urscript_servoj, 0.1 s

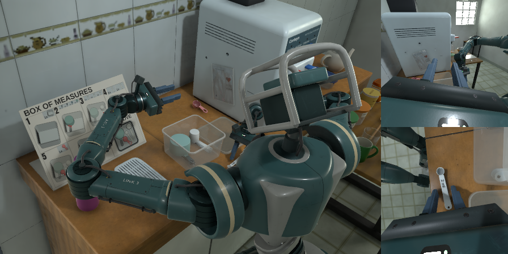R joints 84 58 -100 112 -76 64 -63, 379 -170 22, -15 40 -90, 94 35 0, 32. L joints 88 50 -84 91 -5 47 -100, 507 60 323, 2 -100 1, -96 -2 -27, 35. Torso joints 327. Base. Camera -406 597 956, 67 -45 -59, -52 -85 6
servoj([1.4681, 1.0156, -1.7535, 1.9604, -1.3237, 1.1131, -1.0991]) # right
rq_move(182) # right
servoj([1.5395, 0.8655, -1.4662, 1.5955, -0.0865, 0.8234, -1.7367]) # left
rq_move(173) # left
set_torso([0.327])
set_base([0.000, 0.000, 0.0000])

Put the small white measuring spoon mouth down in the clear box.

servoj([1.4616, 1.0139, -1.7555, 1.9572, -1.3281, 1.1076, -1.1016]) # right
set_base([0.000, 0.000, -0.0002])
